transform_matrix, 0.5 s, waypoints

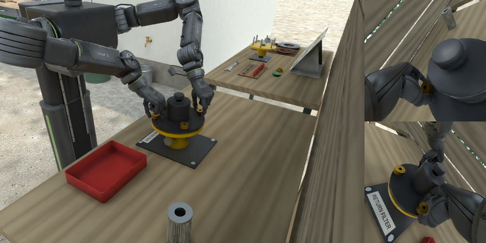R 450 -55 134, -1 0 -100, 92 39 -1, 15, tips 9 21 104, 17 61 105, 5 37 55, -8 33 50, -18 33 45. L 562 60 134, -2 2 -100, -90 43 2, 18, tips 10 -18 104, 12 -61 105, 5 -37 54, -8 -34 49, -18 -33 44. Base. Camera 906 -681 572, -42 75 -51, 86 51 4
right matrix: -0.387 0.922 -0.013 0.450 0.922 0.387 -0.001 -0.055 0.004 -0.012 -1.000 0.134; gripper: 0.015; thumb: 0.009 0.021 0.104; index: 0.017 0.061 0.105; middle: 0.005 0.037 0.055; ring: -0.008 0.033 0.050; little: -0.018 0.033 0.045
left matrix: -0.430 -0.902 -0.017 0.562 -0.903 0.430 0.015 0.060 -0.007 0.022 -1.000 0.134; gripper: 0.018; thumb: 0.010 -0.018 0.104; index: 0.012 -0.061 0.105; middle: 0.005 -0.037 0.054; ring: -0.008 -0.034 0.049; little: -0.018 -0.033 0.044
base: 0.000 0.000 0.000

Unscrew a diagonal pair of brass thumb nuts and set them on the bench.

right matrix: 0.566 0.824 -0.002 0.451 0.824 -0.566 0.004 -0.053 0.002 -0.003 -1.000 0.136; gripper: 0.018; thumb: 0.012 0.019 0.104; index: 0.014 0.061 0.105; middle: 0.005 0.036 0.062; ring: -0.008 0.034 0.054; little: -0.018 0.033 0.049
left matrix: -0.991 -0.132 -0.003 0.565 -0.132 0.991 0.004 0.061 0.002 0.004 -1.000 0.136; gripper: 0.019; thumb: 0.013 -0.018 0.104; index: 0.013 -0.060 0.105; middle: 0.005 -0.036 0.061; ring: -0.008 -0.034 0.055; little: -0.018 -0.033 0.048
